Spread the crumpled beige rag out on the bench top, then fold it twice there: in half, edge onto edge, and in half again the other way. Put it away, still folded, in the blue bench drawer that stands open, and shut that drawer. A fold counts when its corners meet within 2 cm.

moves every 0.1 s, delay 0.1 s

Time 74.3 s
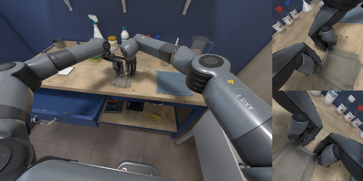C549 R488609384494598479513522597000t518542622i524557624m506558623r487553621e549544307 L468610387506595468432480429000t517456622i525442625m506443624r487448621e406551309

Rt499491501i501505500m500507501r499509500
Rt499485502i501510500m500510501r499510500
Rt499484502i501511501m500509501r499509500
Rt500490502r499508500
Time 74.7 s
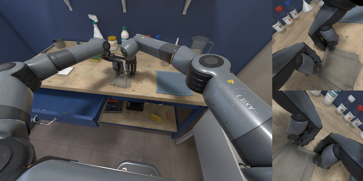C549 R488609384494598479513522597015t517532623i525563624m506565624r486562621e549544307 L468610387506595468433480429000t517457622i524442625m506443624r487448621e406551309

Rt500496500
Rt500499500
R501498500r500501500
R504490501500501502500
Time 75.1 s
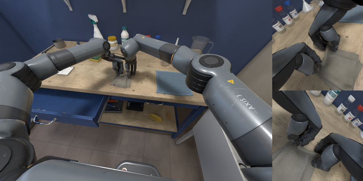C549 R488609384494598479513522597026t517526623i525568625m506568624r486568621e549544307 L468610387506595468432480429000t517457622i524442625m506443624r487448621e406551308

R509481502501501504500t500499500m500501500r500501500
R517477499502500505500
R524478495503498504500t500498500i500502500m500502500r500502500
R532481489504496502500
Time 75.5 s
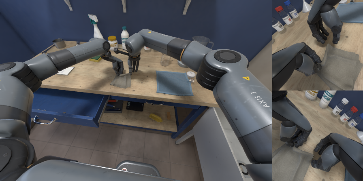C549 R493601384489598481512520597027t517525623i525568625m506569625r485569621e557541307 L468610387506595468432480429000t517457622i524442625m506443624r487448621e406551308

R537485484506494500500t500498500i500503500m500502500r500502500
R537488483506493499500t500498500m500502500r500502500
R533490484505494499500t500498500i500502500m500502500r500502500
R524493488503496499500t500498500
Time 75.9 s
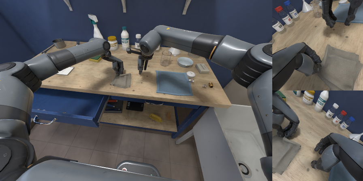C549 R508595379490599489504511599032t517523623i526571625m506571625r485572621e578535303 L468610387506595468432480429000t517457622i524442625m506443624r487448621e406551309

R515495493502497499500m500501500
R507498497
hold
R500500500
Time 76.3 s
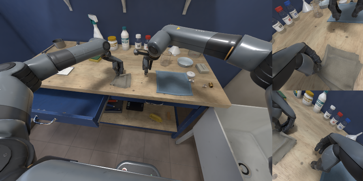C549 R514593376492599492500508600035t517521623i526572625m506572625r485572621e587533298 L468610387506595468432480429000t517457622i524442625m506443624r487448621e406551309

hold
R501499499 L500498499
R508496495 L500489496503497502500e492490495
R516493492 L499478493506495504500e486481491
R522491488 L500470488508493506500e483479487
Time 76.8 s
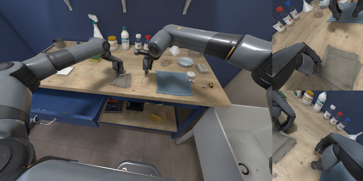C549 R516593375492599491500509600035t517521623i526572625m506572625r485572621e588532297 L468609386505595469434480428000t517457622i524442625m506443624r487448621e404550307

R524490486501501499500 L500467485508492508500
R524489487502503498500 L501467484508491510500
R522489488502504498500 L501470483508491511500
R521490488502504497500 L501473481508491512500
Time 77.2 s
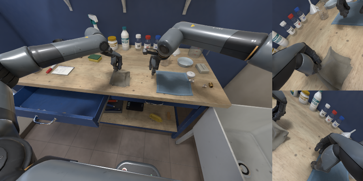C549 R525589370493600494502507600035t517521623i526572625m506572625r485572621e597529292 L468595381497598481445483418000t517457622i524442625m506443624r487448621e398541302

R521491489502504496500 L501473480507491513500
R520491489502504497500 L502474478506491514500
R518491490502504497500 L502477475505491514500
R516493492502504497500 L501481469504491514500
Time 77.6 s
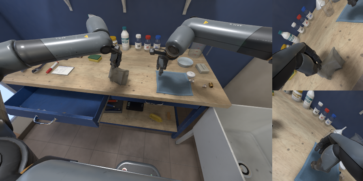C549 R535585365497600497509503600035t517521623i526572625m506572625r485572621e603526285 L468583373480597491460483410000t517457622i524442625m506443624r487448621e396534300

R512495494502503498500 L500486462503491514500
R507497496501502499500 L499493455502492513500e502489499
R503498498500501499500 L499500452500493511500e501489498
L498509453499494510500
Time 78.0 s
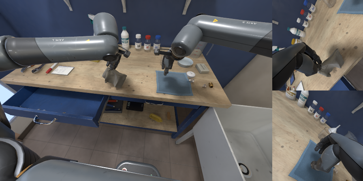C549 R540582362499600500513500599035t517521623i526572625m506572625r485572621e606524281 L467577357462592492476482405000t517457622i524442625m506443624r487448621e397530299

L498518457499494509500
L499530469
L499538482498498502500
L499535491
